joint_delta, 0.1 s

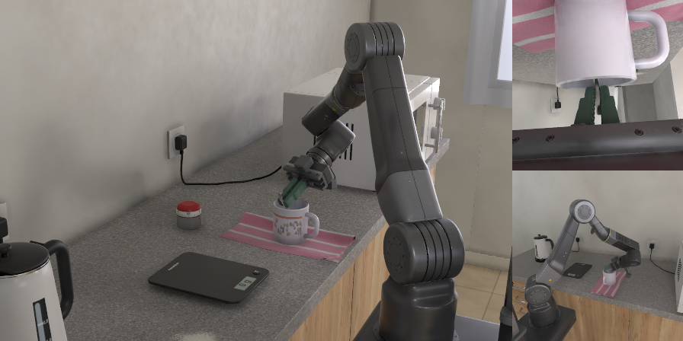R joints 46 43 78 49 95 49, 441 -220 108, 25 82 -52, -96 30 0, 7. Torso joints 477. Camera -204 1294 730, 41 -86 -32, -90 -44 1

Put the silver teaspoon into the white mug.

R500500500500500500523
